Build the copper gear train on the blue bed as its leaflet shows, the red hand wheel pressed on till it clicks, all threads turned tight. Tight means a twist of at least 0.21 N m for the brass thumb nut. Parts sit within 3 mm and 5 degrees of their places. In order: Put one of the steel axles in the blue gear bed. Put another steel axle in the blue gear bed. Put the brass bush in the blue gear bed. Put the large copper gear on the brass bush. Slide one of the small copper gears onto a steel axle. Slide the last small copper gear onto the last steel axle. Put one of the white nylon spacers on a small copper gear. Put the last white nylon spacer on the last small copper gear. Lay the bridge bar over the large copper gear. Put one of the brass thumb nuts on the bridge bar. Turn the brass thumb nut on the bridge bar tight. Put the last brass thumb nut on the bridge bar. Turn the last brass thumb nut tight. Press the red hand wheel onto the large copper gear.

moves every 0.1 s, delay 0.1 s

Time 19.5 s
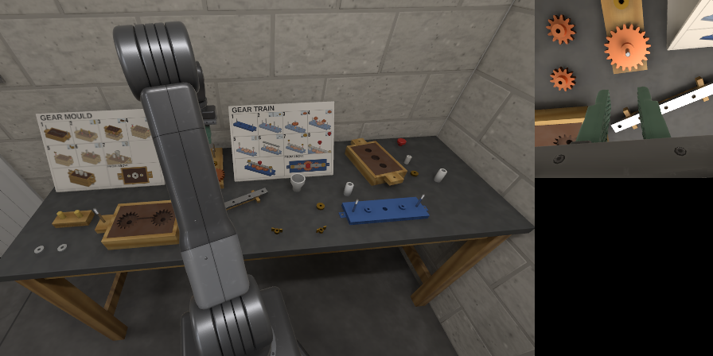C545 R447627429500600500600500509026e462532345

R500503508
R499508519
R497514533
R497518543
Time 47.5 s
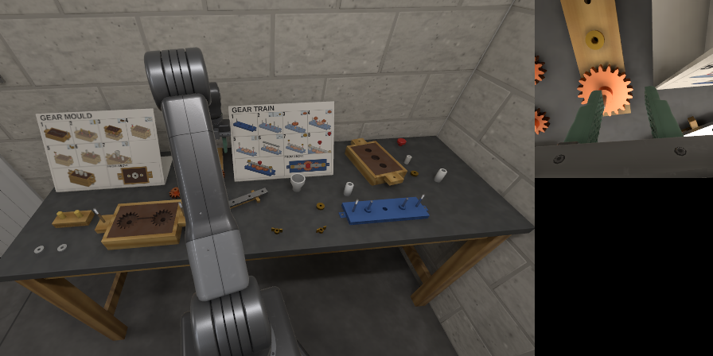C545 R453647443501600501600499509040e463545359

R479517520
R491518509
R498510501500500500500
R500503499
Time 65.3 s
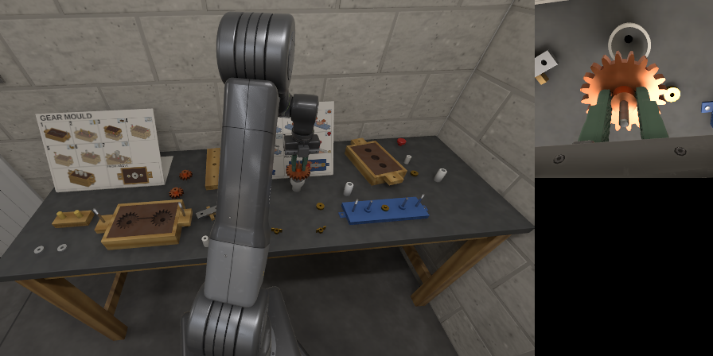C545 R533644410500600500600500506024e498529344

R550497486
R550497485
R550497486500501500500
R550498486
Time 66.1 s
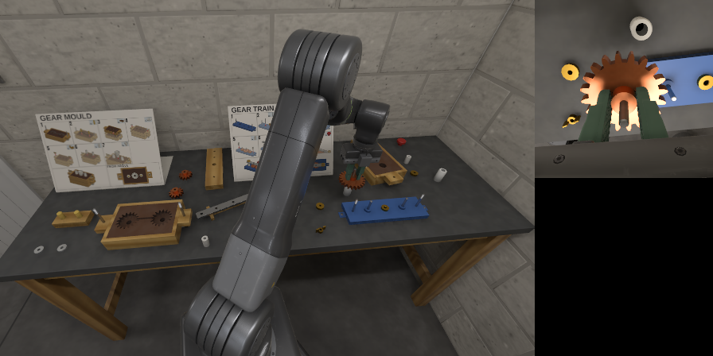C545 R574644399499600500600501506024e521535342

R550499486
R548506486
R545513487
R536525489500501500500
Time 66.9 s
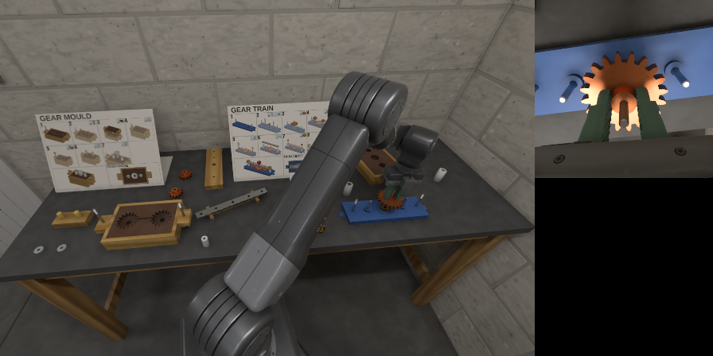C545 R609660389500600500600500504024e543551345

hold
hold
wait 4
R498497499
hold
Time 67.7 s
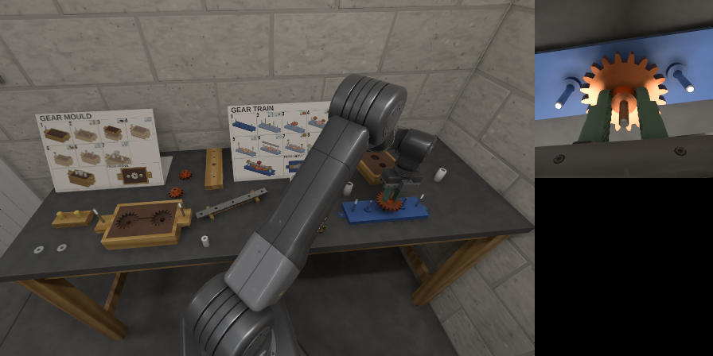C545 R609661390500600500600500504024e544552346

hold
hold
R499500500
R499502500
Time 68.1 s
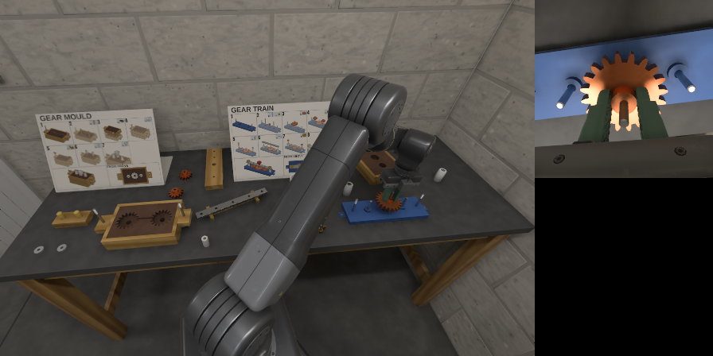C545 R608661390500600500600500504024e544552346

R500503500
R500504499
R499505499
R499506499
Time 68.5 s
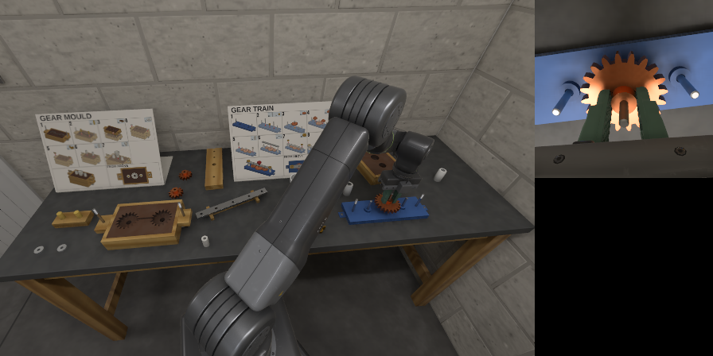C545 R608664390500600500600500504024e544553346

R499507499
R499506498
R499502499
R500499499
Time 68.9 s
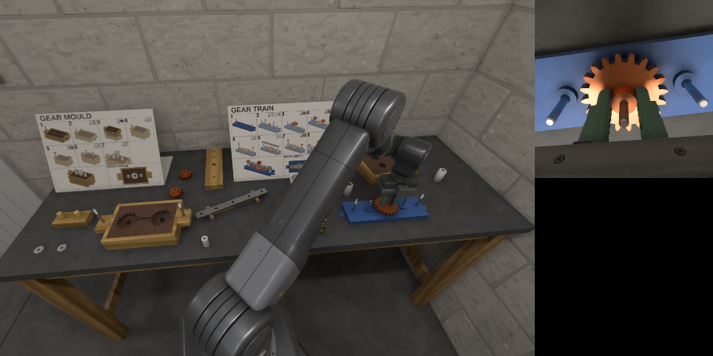C545 R608668390500600500600500504024e545555347

hold
hold
R499500499500500500514
hold
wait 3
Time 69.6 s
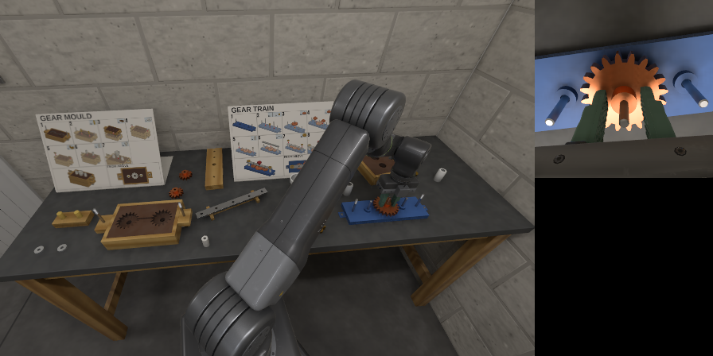C545 R608668390500600500600500504038e546555348

hold
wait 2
R500488499
R498476499
R491463500
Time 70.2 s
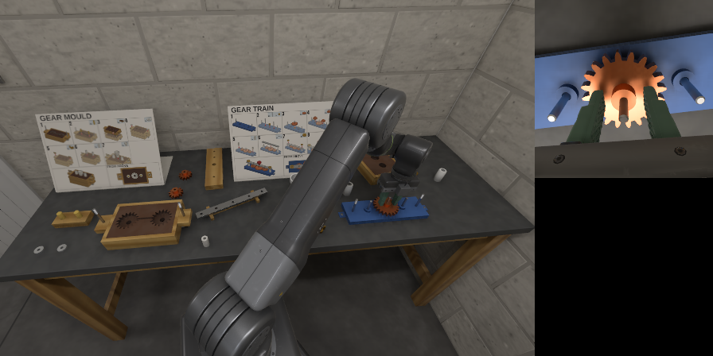C545 R608665390500600500600500504038e545555347

R481457501
R467463503
R454475505500499500500
R447487505
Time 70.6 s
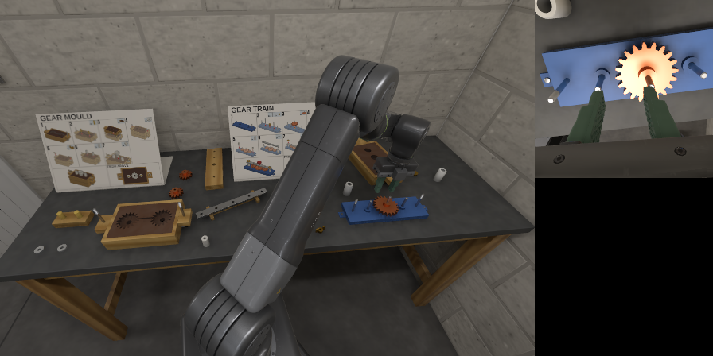C545 R598649391500600500600500504038e537544343

R445494505
R444498505
R444499506
R444499506
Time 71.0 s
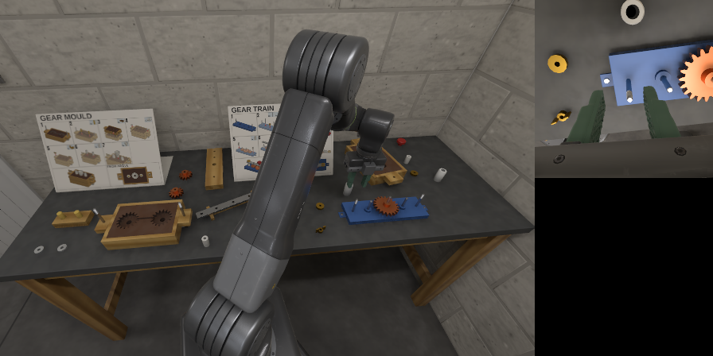C545 R574647394501600500600499505038e523534341

R444499505500499500500
R444499505
R444499505
R444499505
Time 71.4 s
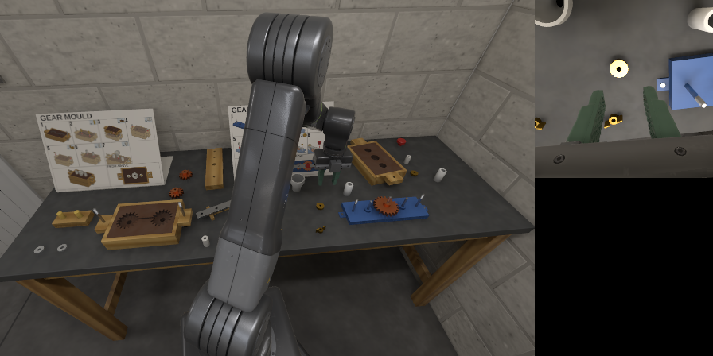C545 R550647397501600500600499505038e510529340

R444499505500499501500
R444499506
R444500506
R444499505
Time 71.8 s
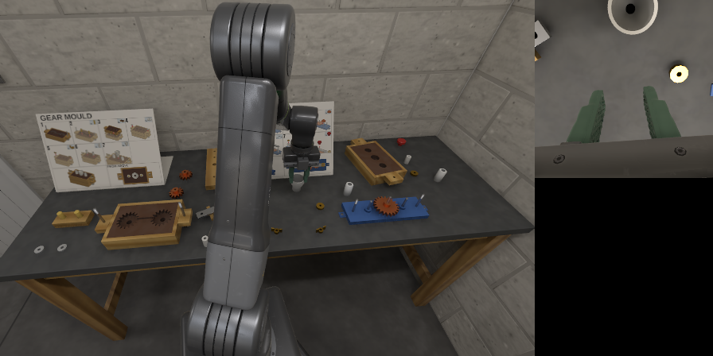C545 R526647400501600500600500506038e498526339

R444499505
R444499505
R444499505
R445499505500499501500
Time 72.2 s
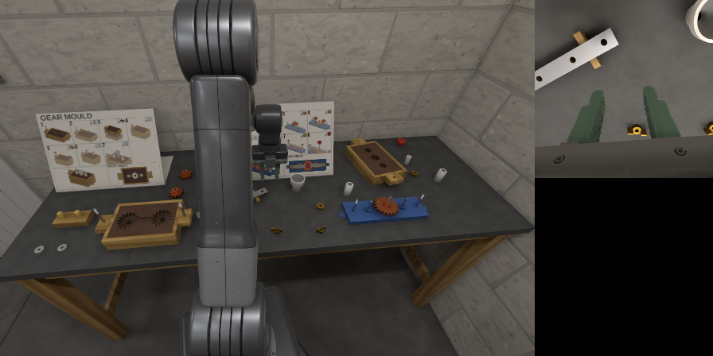C545 R501647403501600500600499506038e486525338

R445500505
R445500505
R444499506
R444499506501499500500
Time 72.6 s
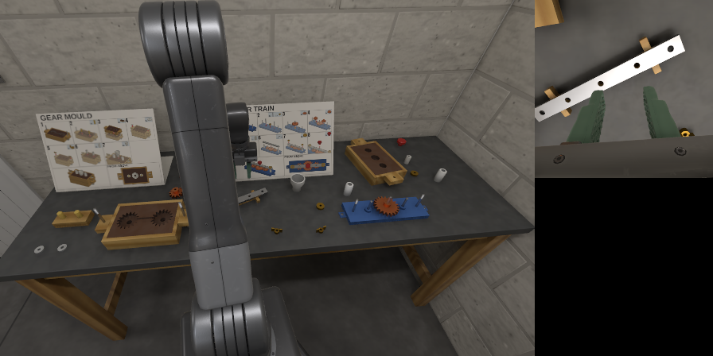C545 R477647406500600500600500507038e476525338

R445499505
R445499505
R445500505
R445500505
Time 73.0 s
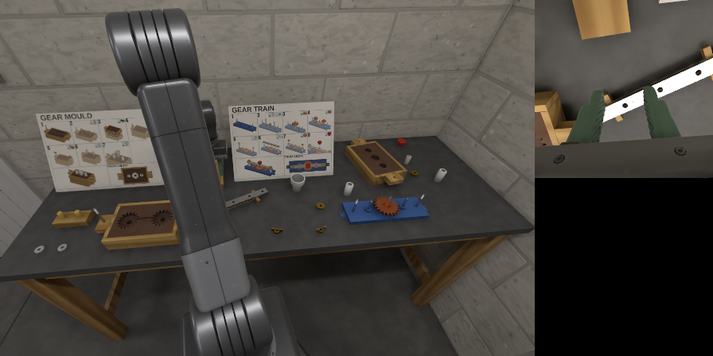C545 R453647409501600500600499508038e464528339

R445500506500499501500
R446501506
R447505505
R451515504
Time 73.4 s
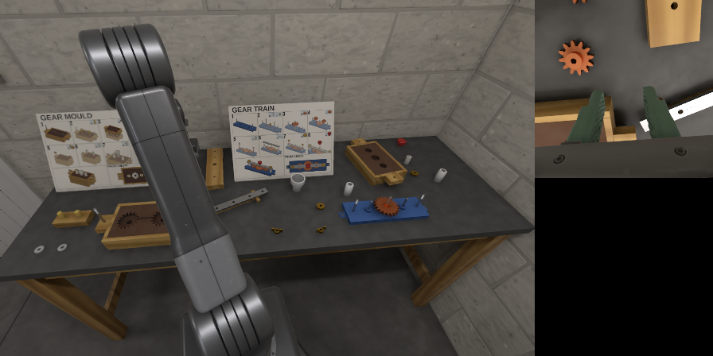C545 R429648412501600500600499509038e453533341

R459524504
R476526503
R491521501
R499511499
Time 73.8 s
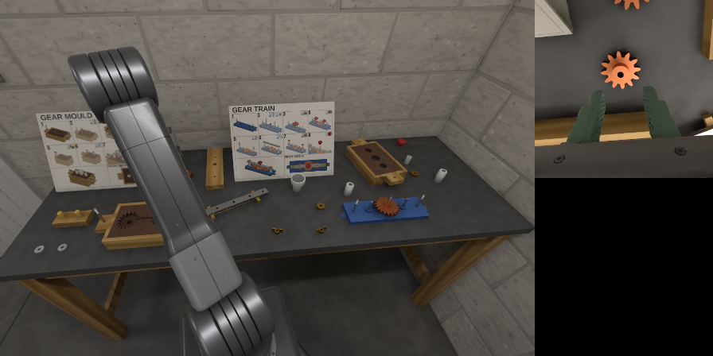C545 R414658414501600500600499509038e442541346

R501503499
hold
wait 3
R502499499
hold
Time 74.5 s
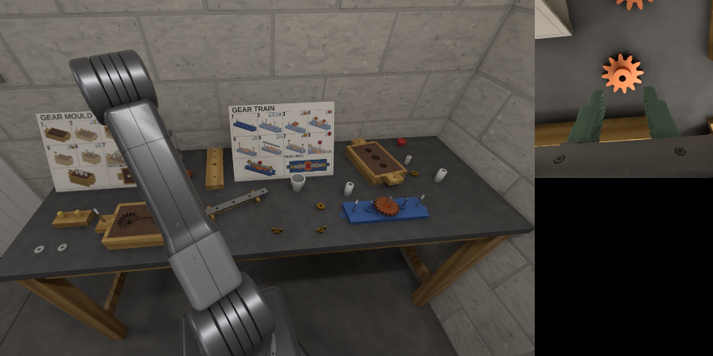C545 R414660414500600500600500509038e441543347

R502499500
hold
hold
R500508499
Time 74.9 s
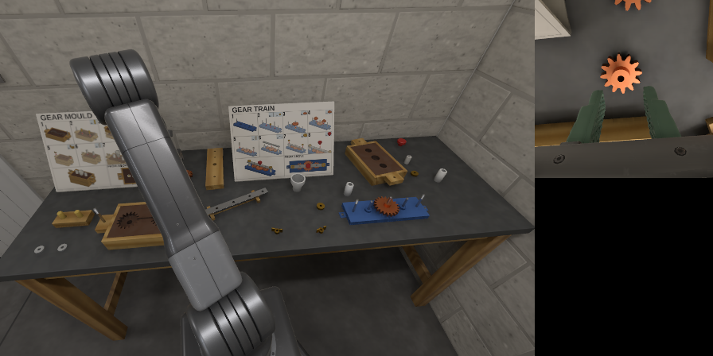C545 R414660414500600500600500509038e441543347

R499517499
R499525500
R499528500
R500523500
